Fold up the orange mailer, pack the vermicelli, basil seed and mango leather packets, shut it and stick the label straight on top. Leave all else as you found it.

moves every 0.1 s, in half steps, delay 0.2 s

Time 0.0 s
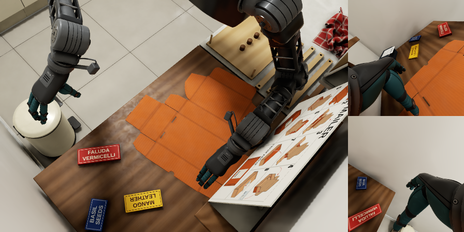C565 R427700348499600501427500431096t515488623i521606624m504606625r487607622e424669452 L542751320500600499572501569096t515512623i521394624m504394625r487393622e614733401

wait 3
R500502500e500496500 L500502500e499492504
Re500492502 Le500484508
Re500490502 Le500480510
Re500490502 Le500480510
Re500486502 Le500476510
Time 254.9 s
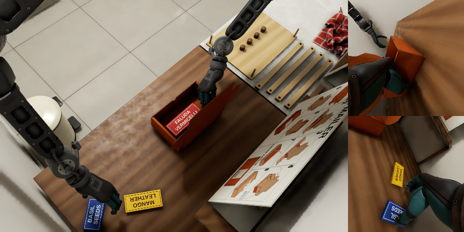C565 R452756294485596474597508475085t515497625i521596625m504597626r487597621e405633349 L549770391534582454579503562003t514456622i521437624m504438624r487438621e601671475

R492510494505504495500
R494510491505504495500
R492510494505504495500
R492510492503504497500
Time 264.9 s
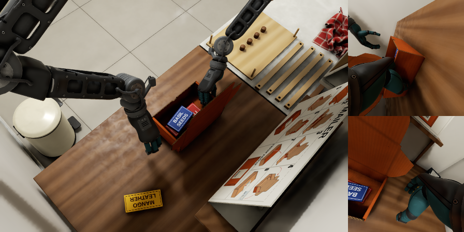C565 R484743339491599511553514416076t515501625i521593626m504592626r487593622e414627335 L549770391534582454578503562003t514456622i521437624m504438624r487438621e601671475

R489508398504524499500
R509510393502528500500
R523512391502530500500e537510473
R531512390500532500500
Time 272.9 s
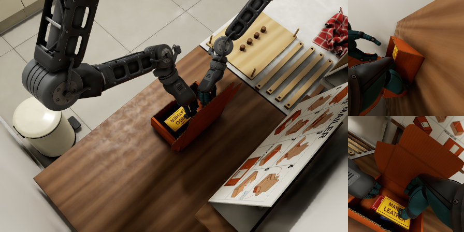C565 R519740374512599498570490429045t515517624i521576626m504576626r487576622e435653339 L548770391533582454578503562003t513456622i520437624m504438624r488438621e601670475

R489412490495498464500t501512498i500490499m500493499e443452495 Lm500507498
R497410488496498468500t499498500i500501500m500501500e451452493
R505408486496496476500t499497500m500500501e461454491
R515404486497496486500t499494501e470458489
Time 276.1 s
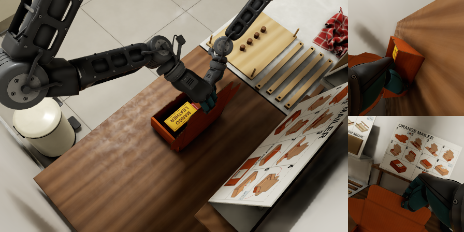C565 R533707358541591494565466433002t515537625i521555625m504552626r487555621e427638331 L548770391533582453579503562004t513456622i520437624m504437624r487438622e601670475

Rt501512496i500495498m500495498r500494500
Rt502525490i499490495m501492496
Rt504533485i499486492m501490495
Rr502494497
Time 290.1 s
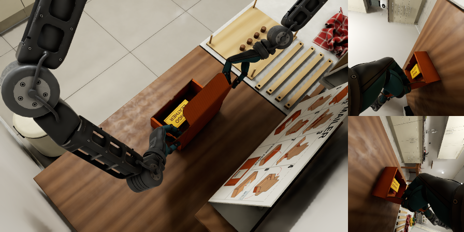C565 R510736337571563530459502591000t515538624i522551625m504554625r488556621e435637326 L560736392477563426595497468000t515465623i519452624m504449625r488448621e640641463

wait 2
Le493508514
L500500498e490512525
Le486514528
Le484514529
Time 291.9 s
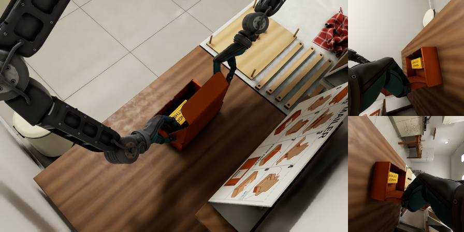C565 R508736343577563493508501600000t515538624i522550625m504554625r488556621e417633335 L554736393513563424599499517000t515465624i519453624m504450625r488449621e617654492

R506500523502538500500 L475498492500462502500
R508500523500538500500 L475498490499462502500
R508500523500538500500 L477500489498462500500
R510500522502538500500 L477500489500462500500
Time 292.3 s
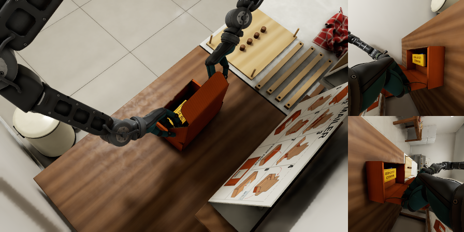C565 R508736347573563473534500594000t515538624i522550625m504554625r487555621e412633341 L550736392533564430591499542000t515465624i519452624m504451624r488449621e599659500

R513500521502538500500 L480498486500462500500
R515500519500538500500 L480498484500462500500
R515500519500538498500 L480498484500464500500t503481493i501511495m500503498r499500500
R505508519497532495500 L477506491495468497500
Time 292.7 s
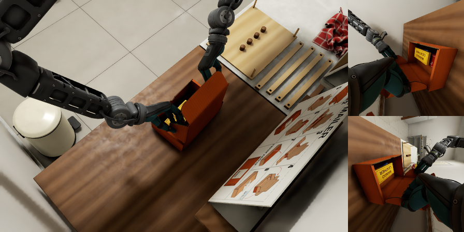C565 R510736350563564456558500582000t516538624i522550625m504553624r488555621e406638353 L547736391550564441576500565000t515465624i519452624m504451624r488450621e580662504

R489522523490520486500 L471520507487480489500t502482493m500503499r500501500
R472538527482510478500e497536597 L464536521479492480500i500510496
R468550530477504473500m500497499r500498499e510540584 L463548527473498476500
R469558526474502471500e527548570 L467556526471502474500
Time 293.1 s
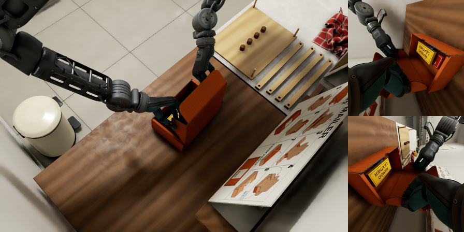C565 R508739355559556441572498570000t515538624i522551625m504553624r488554620e403646373 L542739392565555448562501578000t515464623i521452625m504451625r487450621e569665501

R475564523474500471500 L472562521471504474500
R483556516479500474500 L481554515476504479500
R494532508
L498510499t503483493i498509495r501503499
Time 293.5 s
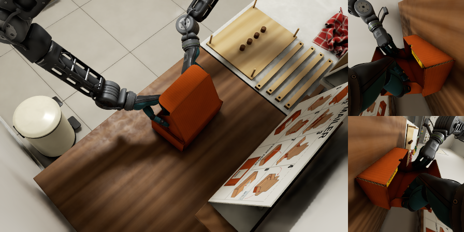C565 R504749359566535434572496570000t515538624i522551625m504553624r487554620e410655385 L537748396572534439563504577000t514464623i522452625m504450625r488450621e567671490

L500502498
L500502498500500500500
Rt505519493i498489495
hold
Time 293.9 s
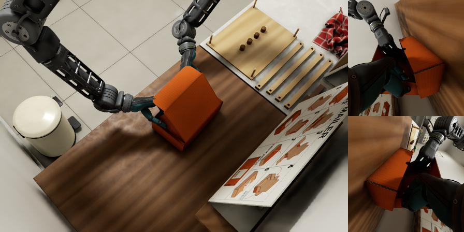C565 R503751360568531433571495570000t514538624i522551625m504553624r487554620e411657386 L537750397572531438564505577000t515464623i522451625m504450625r488450621e567672488

Rt503511496i499494497m500498499r500499500 Lt504483494i498510496r500502499
Rt500501500i501499500m500499500r500499500
Rt500498500i501502500m500502500r500502500
Rt500496500i501504500m500504500r500504500
R502500500t500493499i501512500m500510500r500506500
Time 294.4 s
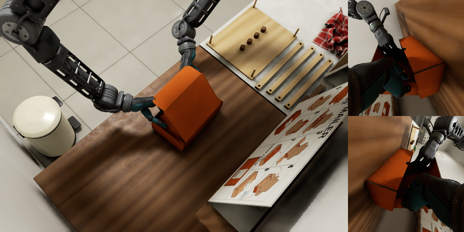C565 R503751360568531433571495570001t514536625i522551625m504553625r487554620e411657386 L536750397572530438564505577000t515464623i522451625m504451625r488450621e567672488

Rt501493500i500510501r500507501
Rt501495500i499507501m500506501
Rt501499501r500504501
R482500513t500501500i499501500
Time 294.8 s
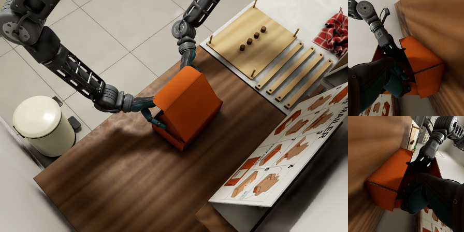C565 R503751360568531433571495570017t515530624i522561625m504562625r487561621e411657386 L536750397572530438564505577000t515464623i522451625m504451625r488450621e567672488

R448498541 Lt505483494i497511495
R418496545t500493500i500509500m500508500r500508500
R409496508r500508500
R424490467504500499500 Li500512494m501504498
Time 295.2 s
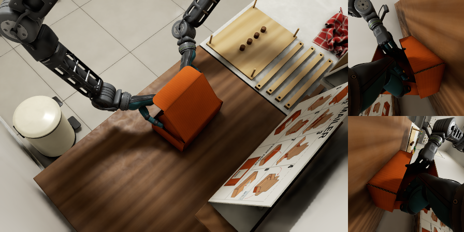C565 R497750365568531433571495570018t515530624i521563625m504563625r487564621e407653389 L536750397572530438564505577000t515464623i521451625m504450625r488450621e567672488

R446484457514502499500
R468476469524504496500
R487472481532506496500 Li495507496
R497468486538508497500
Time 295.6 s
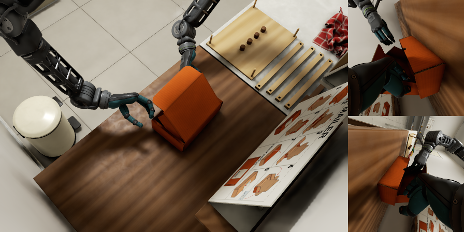C565 R483748360567535435572490569034t515523624i521571626m504571625r487571621e403647383 L536750397572530438564505577000t516465624i526453624m504451625r488450621e567672488

R502466489540508496500 Lt505481493i495508497m500502499
R502466491540508494500 Li498511495m500503498
R502466491538506495500
R502466489538506495500
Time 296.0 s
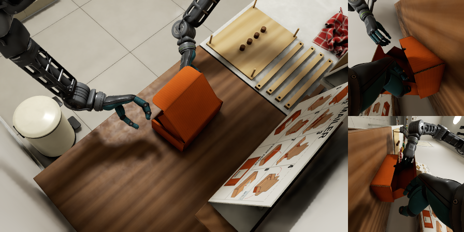C565 R482742358565550443575471559034t515522625i521571626m504571625r487572621e399640377 L536750397572531438564505577000t515464623i521451625m504450625r488450621e567672488

R501466487538508497500
R502468489538510497500 Li495509496
R504470493538510497500
R508472498534514498500
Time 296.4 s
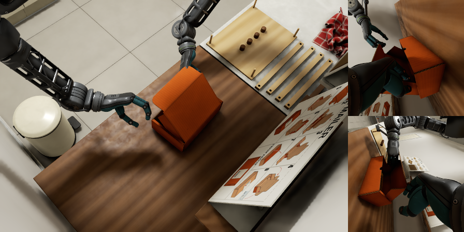C565 R482736357564563455577454544034t515522625i521571626m504571625r487572621e396634371 L536750397572530438564505577000t516465624i525453624m504451624r488450621e567672488

R511474503531520499500 Li497512495
R515478509529526501500e491484504
R519480510527530502500e490486511
R519480512526530504500e490488519
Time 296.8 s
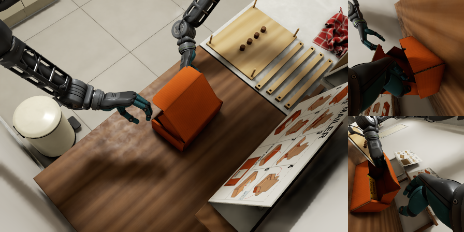C565 R484730357560572464580445523034t515522625i521571626m504571625r487572621e394629369 L536750397572531438564505577000t515464623i520452625m504451624r488450621e567672488

R519478512526530504500
R519478512526530504500
R519480512525530502500
R519480512527530502500
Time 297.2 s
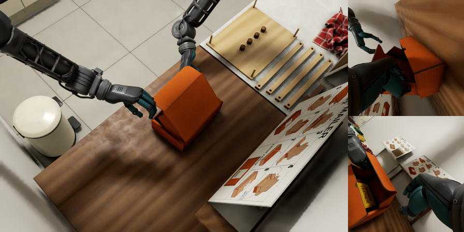C565 R487726359550580467584446494034t515522625i521571626m504571625r487572621e392627374 L536750397572531438564505577000t515464623i519452625m504451624r488450621e567672488

R519480510528530504500
R519480510526530504500
R519480510526530504500
R522482515525528502500
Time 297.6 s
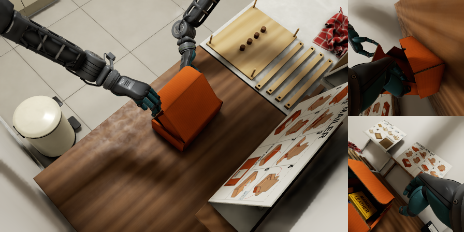C565 R491723362541587474581452466034t515522625i521571626m504571625r487572621e391626386 L536750397572531438564505577000t515464623i519452625m504451624r488450621e567672488

R528486524521526503500e518516615
R541494540515520503500e528524604
R558502562508510500500e532536564
R570510578e529546520
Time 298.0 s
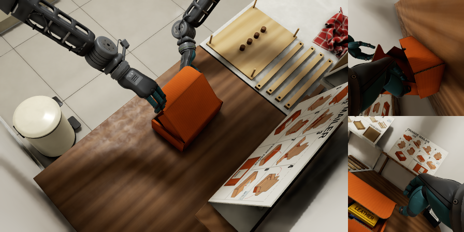C565 R497720368534592482572462442034t515522625i521571626m504571625r487572621e394629408 L536750397572531438564505577000t515464623i519452625m504451624r488450621e567672488

R574516583e527554493
R560522570e527554483 Li500512494m500502500
R535532543e522544480
R514532515e515528486
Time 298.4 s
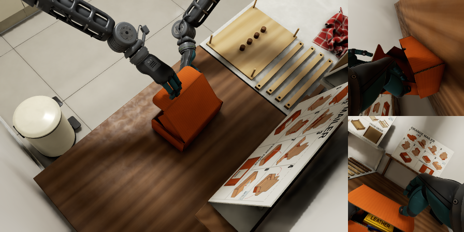C565 R510722382534592482571462441034t515522625i521571626m504571625r487572621e400640410 L536750397572531438564505577000t515464623i519452625m504450625r488450621e567672488

R503520503
hold
Lt506483494i501513494m500503498
hold
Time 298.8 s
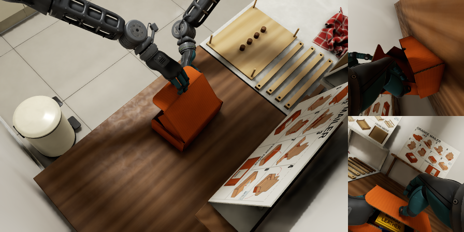C565 R513727386534592482571462441034t515523624i521571626m504571625r487572621e402643408 L536750397572531438564505577000t515464623i519452624m504450625r488450621e567672488

R500500498 Lt504490497i501507497m500502499r500501499
Lt500499500i500501500m500500501r500501500
Lt500502500i499498500m500498500r500498500
Lt500504500i499496500m500496500r500496500
Lt501507500i499487500m500487500r500490500
Rt500499500 Lt501507500i500482500r500491500
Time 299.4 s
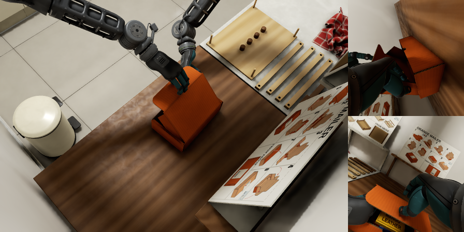C565 R513727385534592482571462441034t515523624i521571626m504571625r487572621e402643408 L536750397572531438564505577002t514467624i519452625m504449625r488449621e567672488

Lt500505500i502484500r500491500
Lt500498501i502494500
L483498514
Rt499499500 L450496541t500496500i501502500
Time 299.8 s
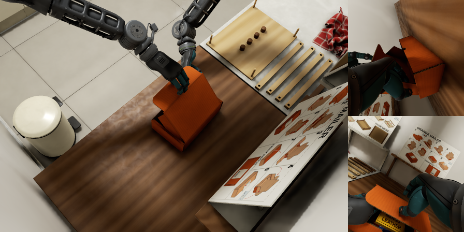C565 R513727385534592482571462441034t515522624i521571626m504571625r487572621e402643408 L537750397572531438564505577023t515474624i520435625m503437626r488437621e567672488

L441496570t500509500i501490500m501488500r500488500
L474496589t500513500i501487500m501486500
L522494581501502504500r500488500
L547490558505508511500i500495500
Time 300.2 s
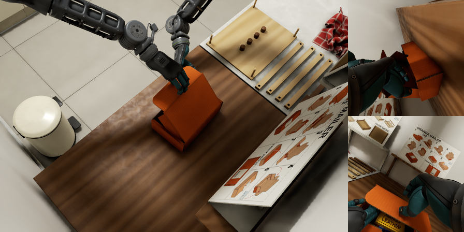C565 R512727385534592482571462441034t515522624i521571626m504571625r487572621e402643408 L528750406572531438564505577029t515475625i521431625m504431626r488431621e563670492

L552486528509512520500
L550484504511516528500
L551482492512518532500
Rt501500500 L550482486512518532500
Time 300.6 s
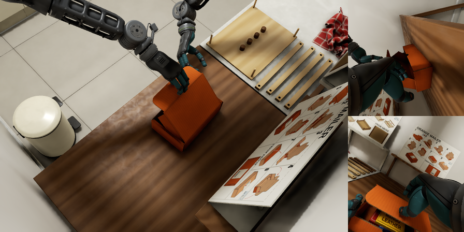C565 R513727385534592482571462441035t514522624i521571626m504571625r487572621e402643408 L538748416562543435569510572045t515483625i521423625m504423626r488422621e579664501

L551482488512518532500
L550482486512518534500e591466501
L552484485514520534500
L550486484514518534500
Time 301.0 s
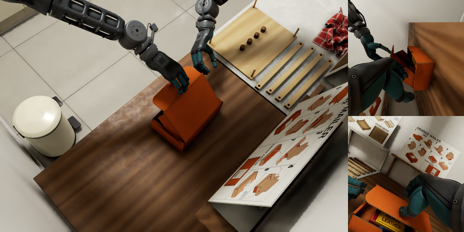C565 R512727385534592482571462441034t515522624i521571626m504571625r487572621e402643408 L546745414544559433574519565045t515484625i521423625m504423626r488422621e599658503

L546490476512516534500
L537496466514510534500
L527504452516506533500
L516512440518500533500
